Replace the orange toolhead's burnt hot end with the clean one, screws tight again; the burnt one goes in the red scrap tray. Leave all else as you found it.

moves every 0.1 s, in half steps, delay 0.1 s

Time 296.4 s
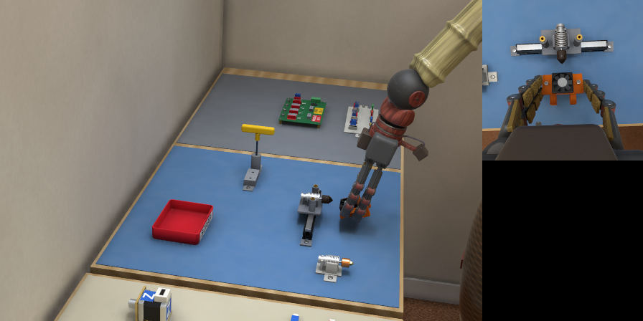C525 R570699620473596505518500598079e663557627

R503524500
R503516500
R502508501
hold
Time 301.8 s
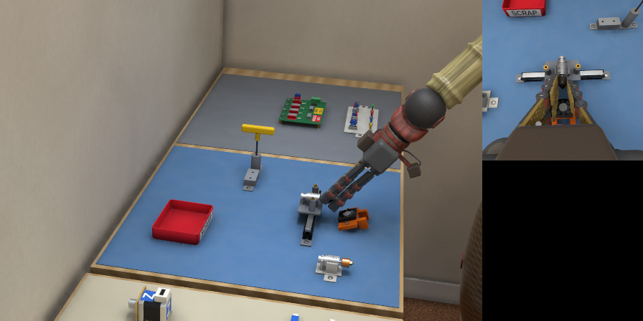C525 R558696622443581510518500598017e677572629

R502474501
R500452500
R489438498
R473442495500500497500
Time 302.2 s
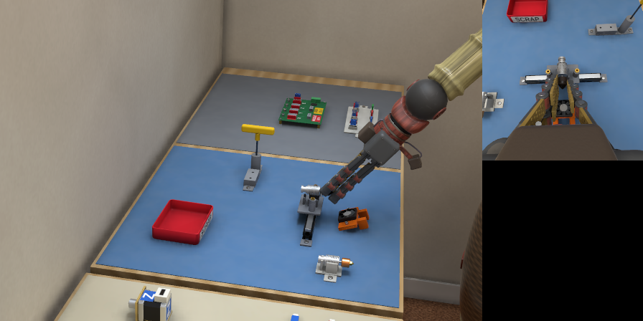C525 R558690622442581510518500598017e678568629

R439458488498502493500e437474491
R411480481498502490500
R396494479498500490500
R396498479498500490500
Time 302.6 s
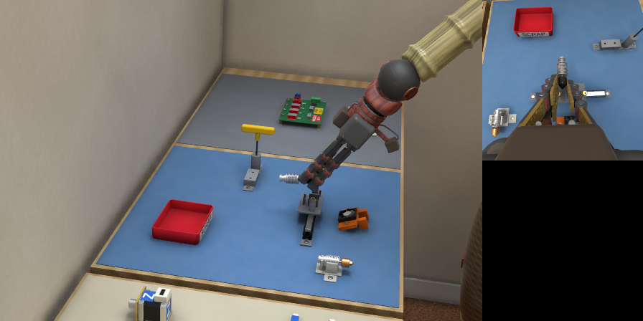C525 R543683618448585510518500598017e665562627

R399498479497500492500
R399498479498500493500
R399500479498502493500
R399502479497502492500
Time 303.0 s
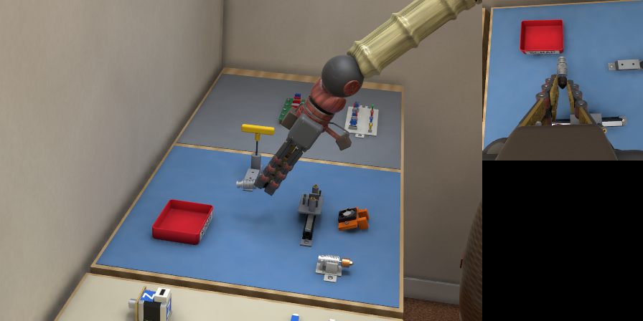C525 R520684614455589509519500598017e641565623

R398506481497500492500
R398508481498500493500
R408508481498500493500
R422508483500502494500
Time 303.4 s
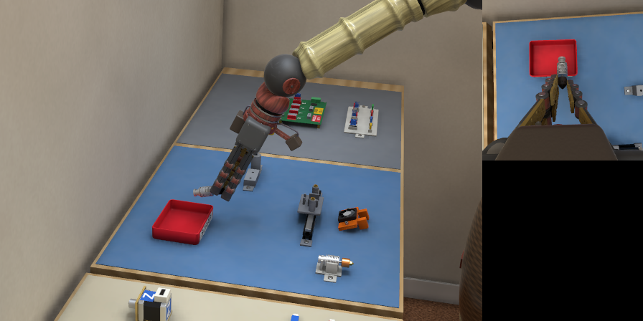C525 R497687609463592508520500598017e619574620

R444504489500502497500
R466502494498500499500
R483496498
R493496499
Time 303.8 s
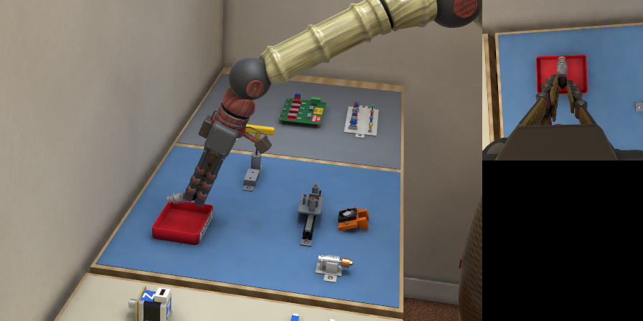C525 R486689607466594507520500598017e606582618

R497496500
R500498500
hold
hold
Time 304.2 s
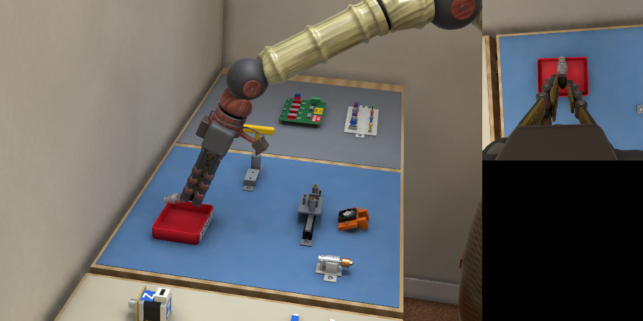C525 R484689606466594507520500598017e605584618

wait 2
R502510501
R499526502
R502538501
R502536501500500500500
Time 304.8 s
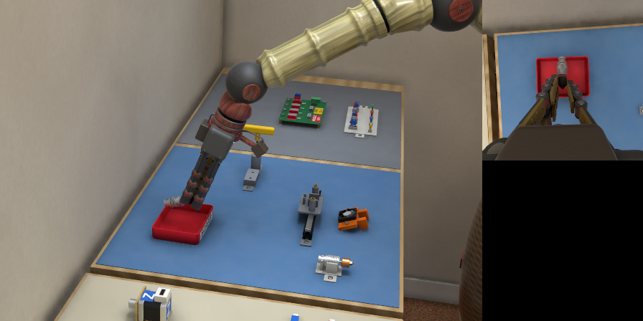C525 R484691606466594507520500598017e604585618

R504528501
R504518501
R504512501
R502510501
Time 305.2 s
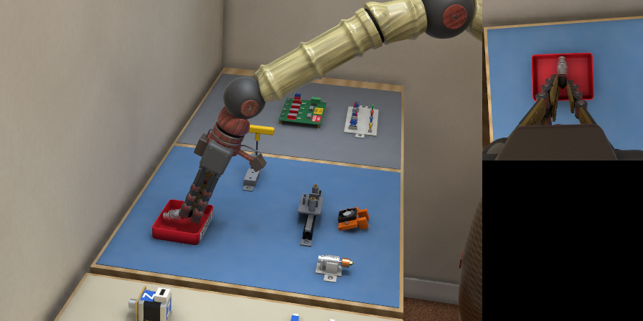C525 R484699606466594507520500598017e602588618

R502504501
hold
hold
hold
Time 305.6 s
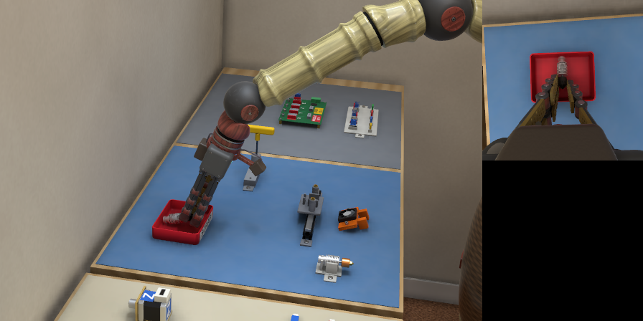C525 R484701606466594507520500598017e602589617

R503496500
R503496500500500500519
hold
hold
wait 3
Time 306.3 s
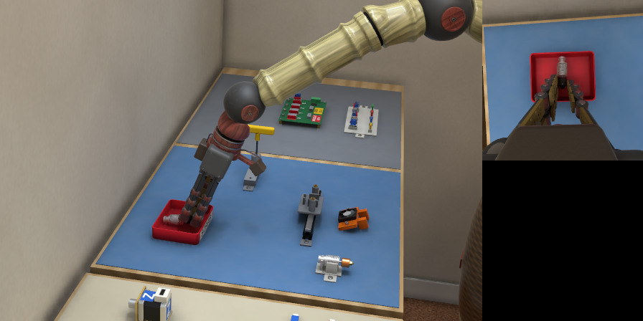C525 R484701606466594507520500598022e602589617

hold
hold
hold
hold
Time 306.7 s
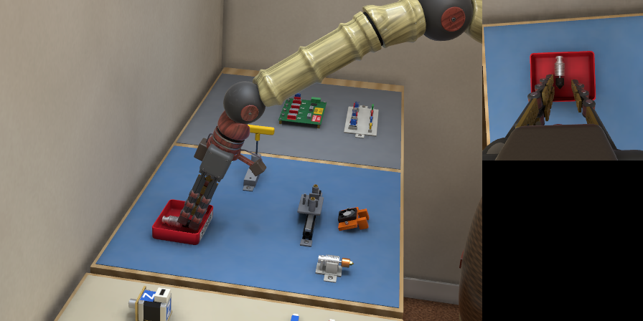C525 R484701606466594507520500598036e601589617

hold
R507474501
R513450498
R529426491
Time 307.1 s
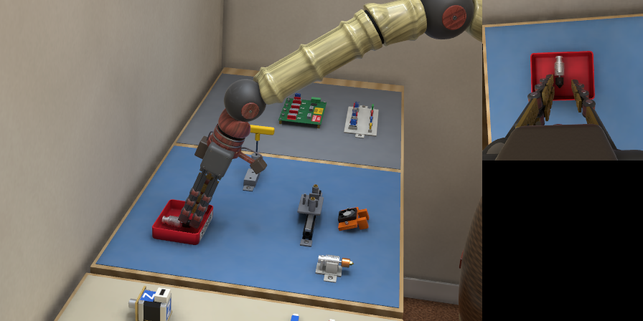C525 R485698606466594507520500598036e602588617

R550426482500500503500
R573442470502500507500
R592466460502500507500
R602484455501500508500
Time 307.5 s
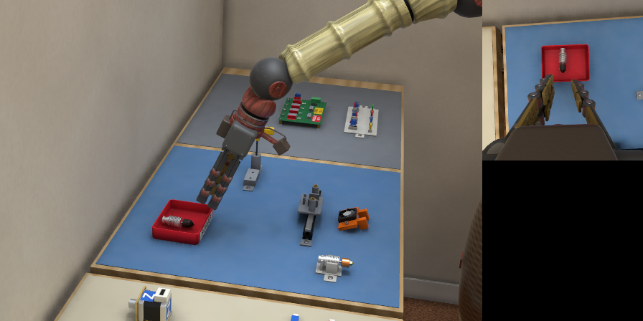C525 R497685601463592508520500598036e614577617

R602492455502498510500
R603498457502498510500
R602500455501500508500
R602502455502500507500
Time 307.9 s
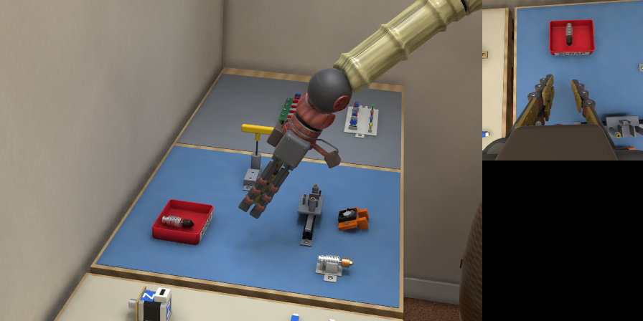C525 R518684592455589509519500598036e633568615

R602502455502500507500
R602504455501498508500
R602506455501498508500
R602510455502500507500
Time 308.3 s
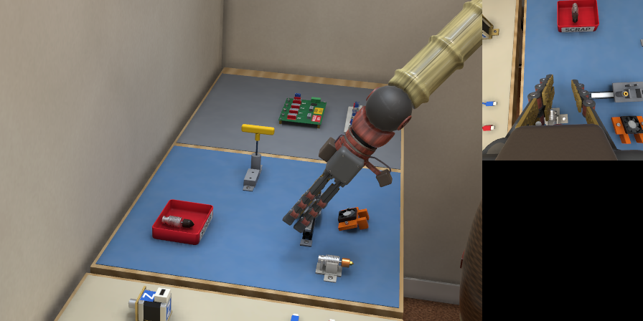C525 R540686582449585509519500598036e650565614

R599514456502500507500
R591518462502500507500
R580518466500500506500
R559514474499500504500
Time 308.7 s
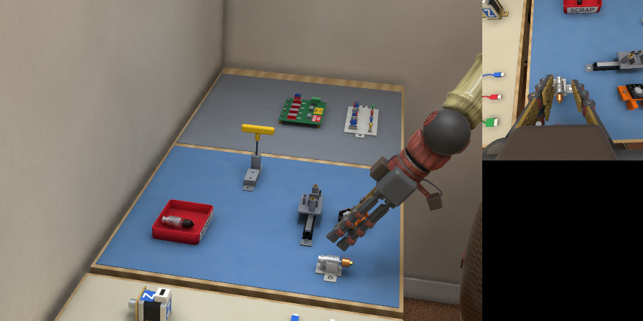C525 R560689573443582511519500598036e663568616

R538510483
R522504493500498500500
R513500498
R507498498500500500500
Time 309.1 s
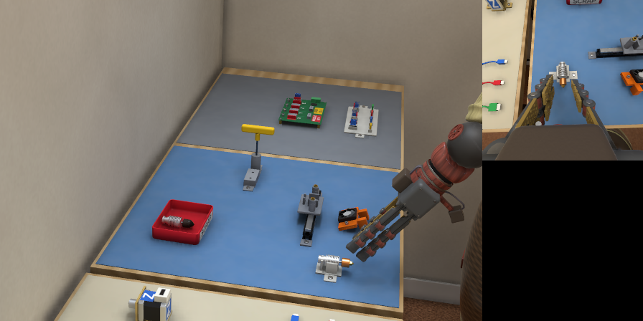C525 R567692570442581510518500598036e668570617

R506498500e498508499
Re498506499
hold
hold
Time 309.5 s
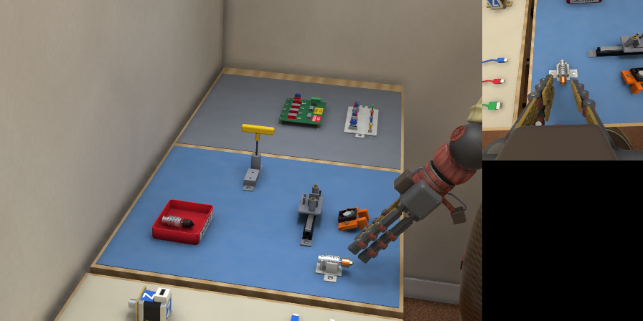C525 R568692569442581511518500598036e668570617

R503498500
hold
hold
R497514503
R492530506
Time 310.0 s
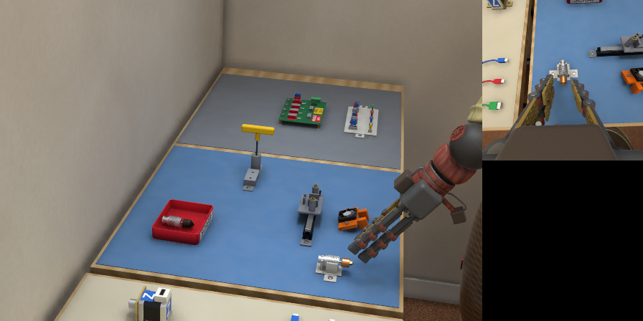C525 R568692569442581511518500598036e668570617

R489538506501500498500
R492532503
R495526503
R497518503
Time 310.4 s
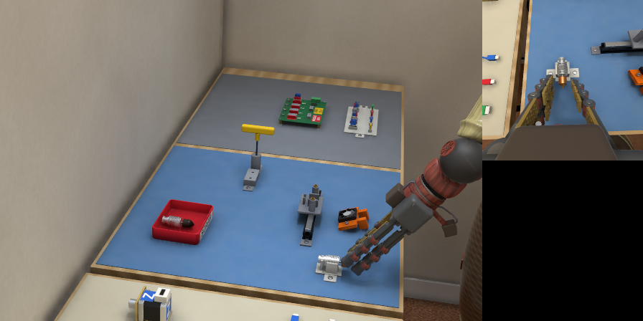C525 R565701570443581511518499598036e664574614

R499506502
hold
hold
R502496501500500500464
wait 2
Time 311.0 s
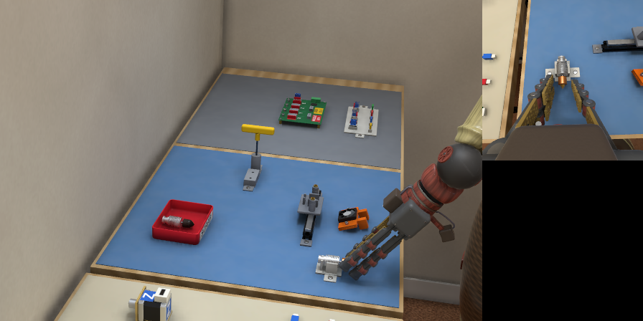C525 R565702570443581511518499598036e663575613

hold
hold
hold
hold
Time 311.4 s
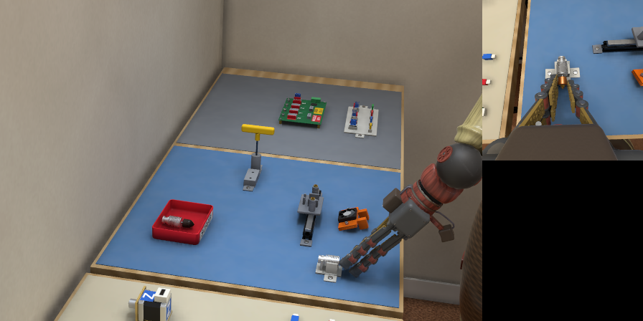C525 R564702570443581511518499598018e663575613

hold
hold
hold
R504476501
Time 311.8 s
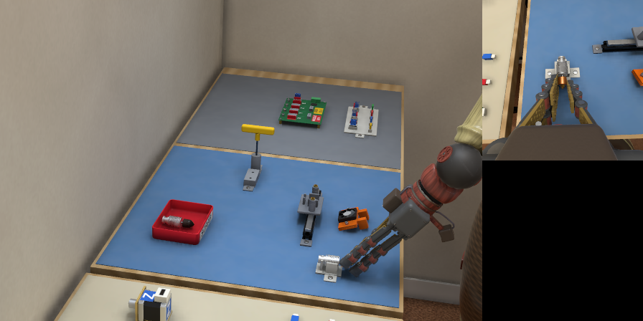C525 R564702570443581511518499598017e663575613

R503452503
R501438514
R498438530
R494454559
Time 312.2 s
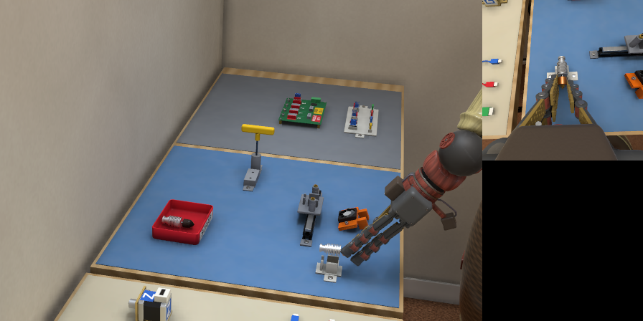C525 R564695571442581511518500598017e666571616

R491472587
R489486604
R490486607
R491486606
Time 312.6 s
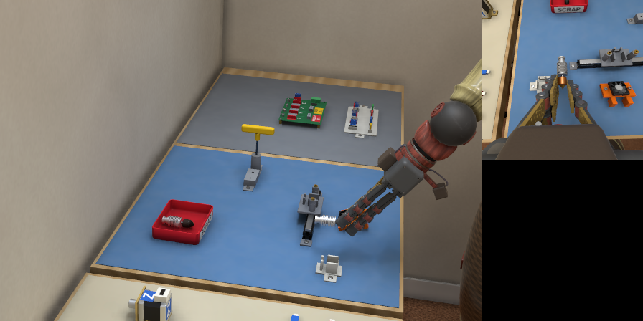C525 R562688588443581510518500598017e672567624

R491486606
R491488603
R490490594
R491502574
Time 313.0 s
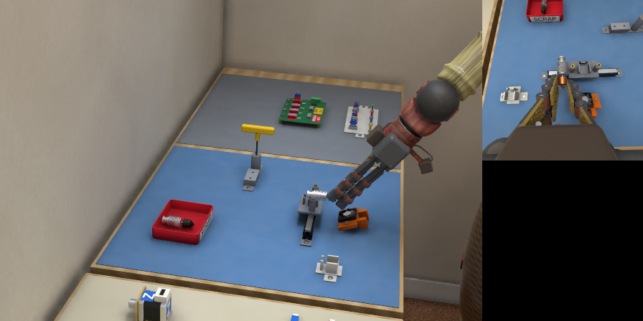C525 R560686610443581510518501598017e677563628

R495516551
R499526526
R502528510
R503516503500498500500
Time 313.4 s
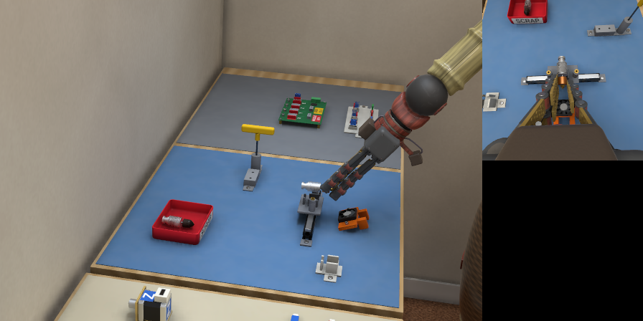C525 R558690622443581510518500598017e675564628

hold
R503498500500500500500
hold
hold
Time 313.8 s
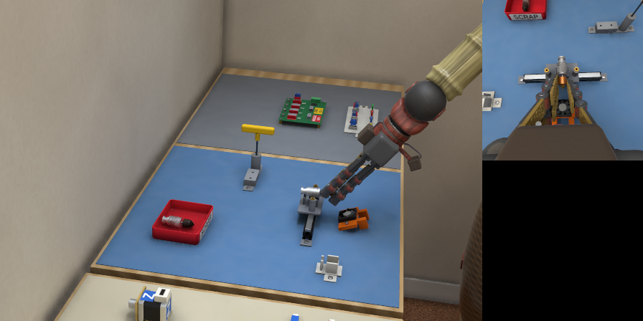C525 R558692622443581510517500598017e674565628

hold
hold
R504498501
R506500500
R504502501
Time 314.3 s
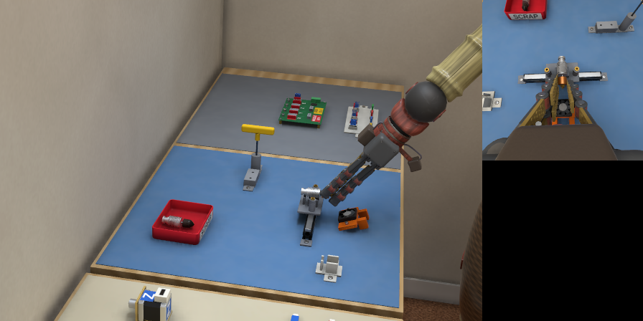C525 R559693622443581510518500598017e674566628

R502502501
R502504501
R503504500
R503504500
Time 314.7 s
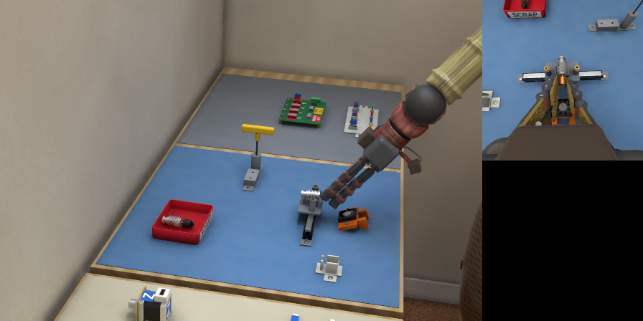C525 R559694622443581510517500598017e674567628

R504504501
hold
R502502501
hold
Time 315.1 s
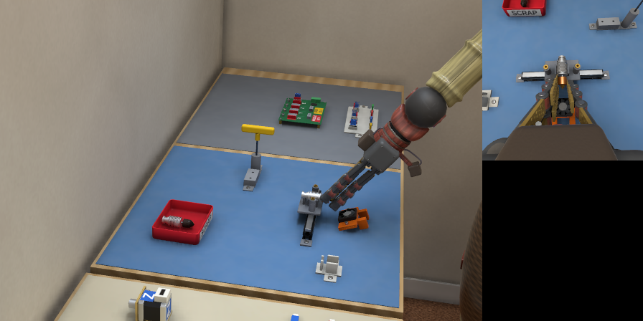C525 R559695622443581510517500598017e674568628

hold
hold
R503496500500500500517
hold
hold
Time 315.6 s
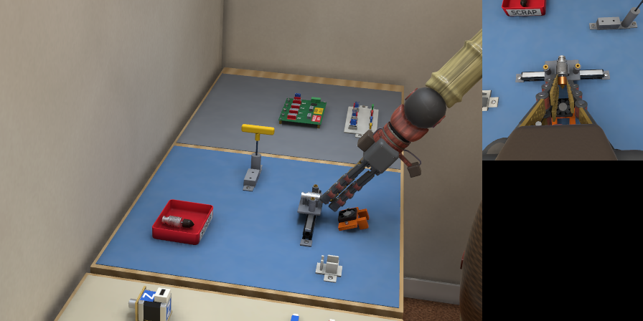C525 R559696622443581510517500598017e674568628

hold
hold
hold
hold
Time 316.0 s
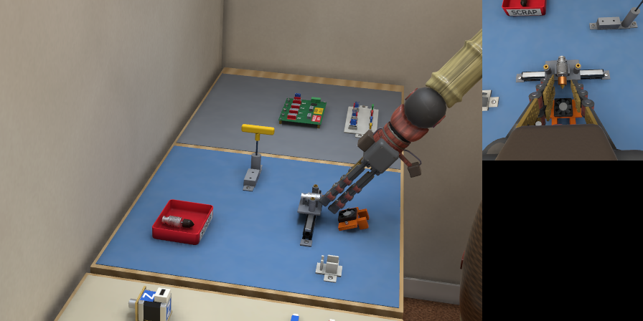C525 R559696622443581510517500598034e674568628

hold
R510478501
R517460499500500500540
R525456498498500493540
R532468496497500482540
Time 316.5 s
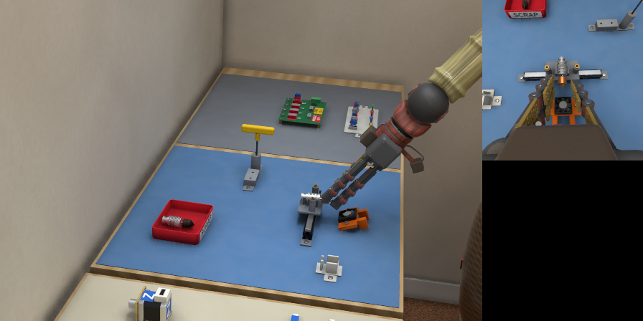C525 R560692622443581510517500598034e677565629

R534492495495500472540
R532514493493500468540
R530520496494500471540
R527516497495500475540
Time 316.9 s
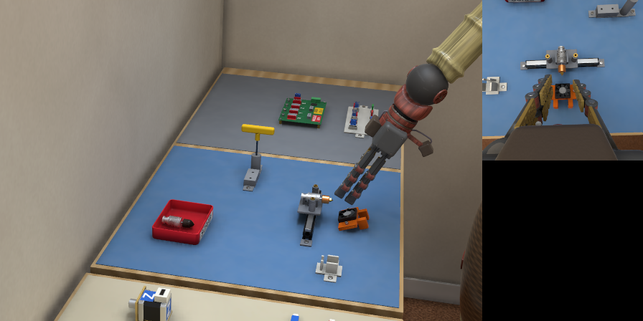C525 R567689620458590508517500598045e668551627

R524508497497500482540
R515504497499500489533
R508502499498500493500
hold
